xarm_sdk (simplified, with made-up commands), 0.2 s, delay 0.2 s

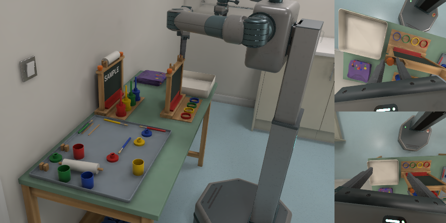R 423 -385 1189, 1 0 -100, 0 100 0, 128. L 583 -211 1057, 1 0 -100, -55 83 0, 41. Base. Camera -208 1606 1671, 38 -80 -46, -89 -46 6
right.set_servo_cartesian([423.3, -385.2, 1189.3, -179.9, 0.3, 180.0])
right.set_gripper_position(850)
left.set_servo_cartesian([583.5, -210.6, 1057.0, -179.9, 0.5, -146.6])
left.set_gripper_position(270)
base.move(0.0, 0.0, 0.0)

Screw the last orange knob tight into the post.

right.set_servo_cartesian([423.3, -385.1, 1189.5, -179.8, 0.4, 180.0])
left.set_servo_cartesian([583.4, -210.6, 1057.4, -180.1, 0.4, -109.7])
left.set_gripper_position(4)
base.move(0.1, -0.2, 0.0)
